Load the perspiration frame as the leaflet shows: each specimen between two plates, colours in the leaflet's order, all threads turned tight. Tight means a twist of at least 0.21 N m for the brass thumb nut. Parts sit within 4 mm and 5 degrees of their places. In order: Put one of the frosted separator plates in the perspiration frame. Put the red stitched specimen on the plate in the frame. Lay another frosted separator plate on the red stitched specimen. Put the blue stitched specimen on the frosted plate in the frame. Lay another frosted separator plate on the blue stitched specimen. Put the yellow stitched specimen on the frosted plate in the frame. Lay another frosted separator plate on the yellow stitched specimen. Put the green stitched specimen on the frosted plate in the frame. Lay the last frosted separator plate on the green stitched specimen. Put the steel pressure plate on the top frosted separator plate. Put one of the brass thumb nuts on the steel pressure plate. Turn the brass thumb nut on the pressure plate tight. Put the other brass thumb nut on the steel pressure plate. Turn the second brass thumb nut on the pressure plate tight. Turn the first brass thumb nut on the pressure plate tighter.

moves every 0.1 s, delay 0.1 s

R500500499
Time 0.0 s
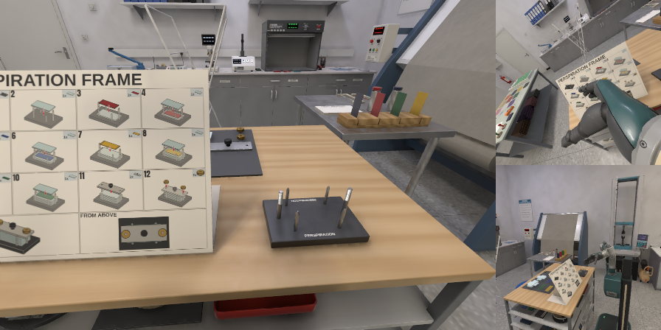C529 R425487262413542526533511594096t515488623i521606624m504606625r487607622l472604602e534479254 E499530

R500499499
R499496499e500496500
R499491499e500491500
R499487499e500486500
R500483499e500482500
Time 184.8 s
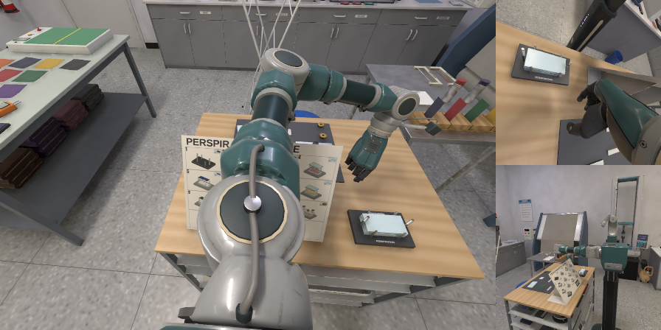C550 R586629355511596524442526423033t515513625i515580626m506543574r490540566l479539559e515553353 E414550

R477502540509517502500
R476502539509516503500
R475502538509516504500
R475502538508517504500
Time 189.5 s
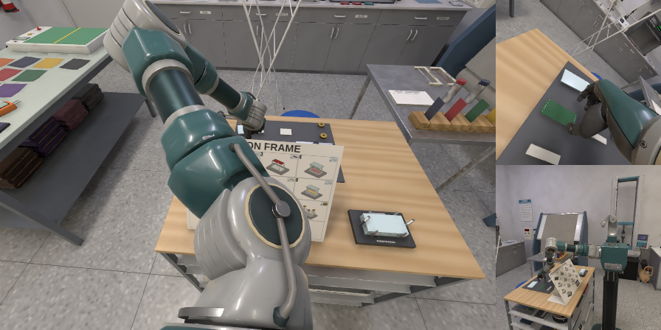C550 R502639400500600501509499600034t515513625i515580626m506543574r490540566l479539559e459531341 E414550

hold
hold
hold
R497511498
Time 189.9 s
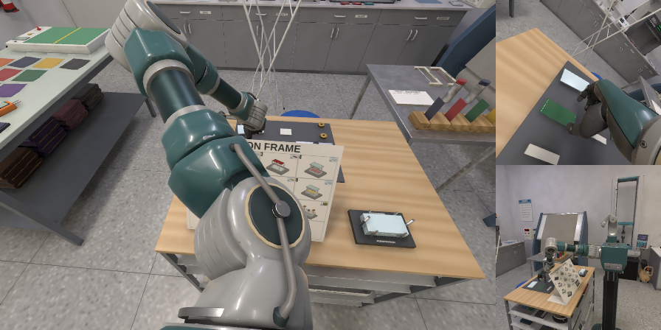C550 R502639400500600501509499600034t515513625i515580626m506543574r490540566l479539559e460531341 E414550

R493522498
R493528499
R496525499
R498519498
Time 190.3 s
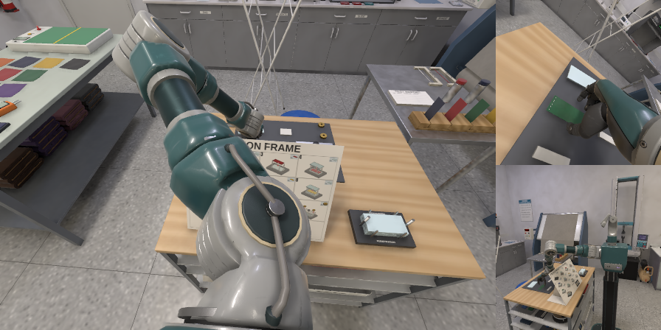C550 R500648399500600501509499600034t515513625i515580626m506543574r490540566l479539559e459536342 E414550

R500513498
R501506499
hold
hold
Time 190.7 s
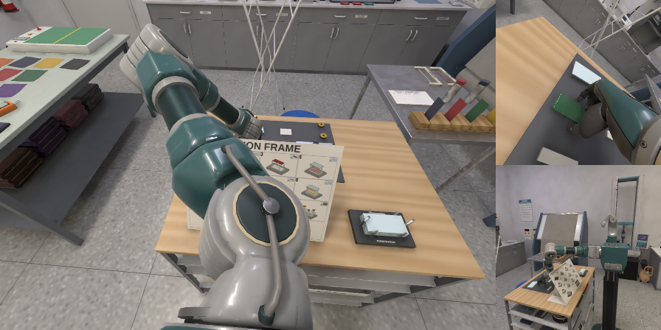C550 R499653399500600501509499600034t515513624i515580626m506543574r490540566l479539559e460541344 E414550

Rt500503500i500497500
Rt500509500i500492500
Rt500503500i500498500
Rt500508499i500495499m500500499r500500499l500500499
Rt500512499i500493499m500500497r500500497l501500497
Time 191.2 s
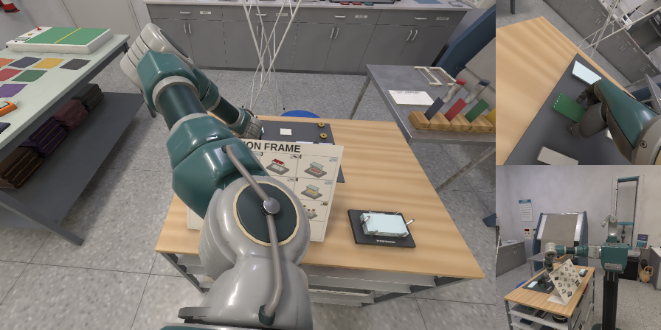C550 R499653399500600501509499600030t515515625i515576626m506543574r490540566l479539559e460541344 E414550

hold
Rt501510499i501494499m500500497r500500497
Rt501510499i501494499m500500497r500500497l500500498
Ri501493499m500500497l500500498
